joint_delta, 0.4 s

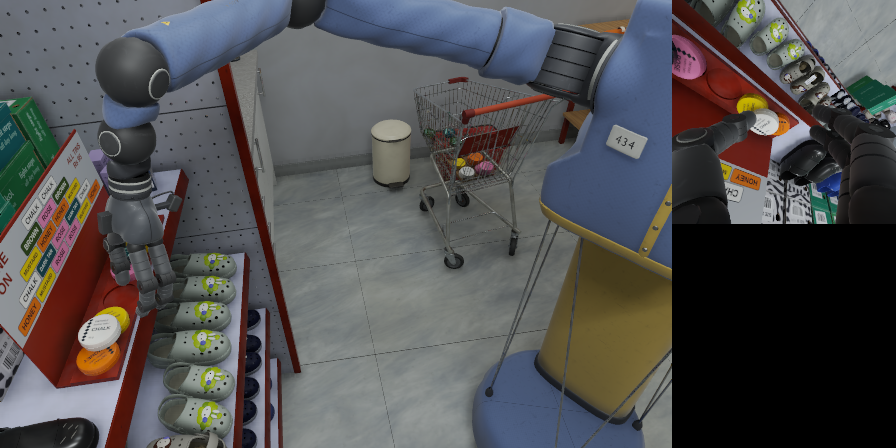R joints 115 46 -112 77 -73 9 24, 973 -449 1214, 32 3 -95, -15 99 -2, 73, tips 0 -48 176, 15 47 178, -15 47 178. Torso joints 775. Base. Camera 1007 195 1764, -45 -62 -64, -77 63 -8

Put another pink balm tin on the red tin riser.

R552581466669481497573501t500499500i500500500m500500500
